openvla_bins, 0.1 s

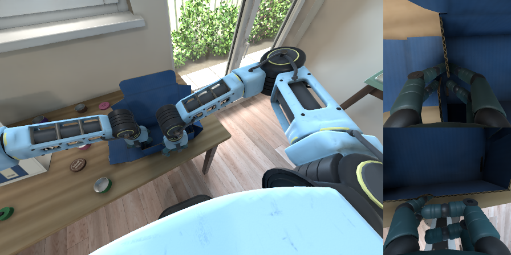R -57 82 544, 0 46 89, 95 -28 15, 0, tips 17 -33 133, 19 -21 85, -19 -22 80, -19 -50 129. L -222 59 584, -8 32 94, 94 -28 18, 0, tips 18 7 130, 19 -7 130, -19 -22 126, -19 6 129. Base. Head -20 55. Camera 535, 0 -57 -82

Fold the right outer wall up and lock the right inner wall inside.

127 128 128 128 128 128 0 128 128 128 128 128 128 128 128 128 128 128 128 128 128 128 128 128 128 0 128 128 128 128 128 128 128 128 128 128 128 128 128 128 128 128 128
